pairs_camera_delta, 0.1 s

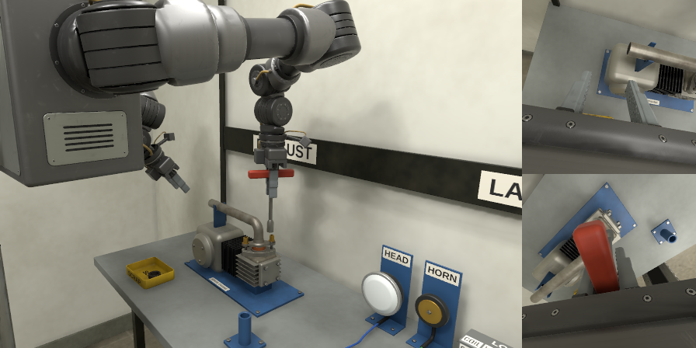R 27 46 974, -1 97 22, 22 22 -95, 20. L -249 38 1156, 48 67 57, 64 18 -74, 48. Camera 561, 1 -98 -22

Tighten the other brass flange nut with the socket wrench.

R: position x=+5 y=+0 z=+24 rotation rx=+0.2 ry=+5.0 rz=+0.7 grip=-20 | L: position x=+0 y=+0 z=+0
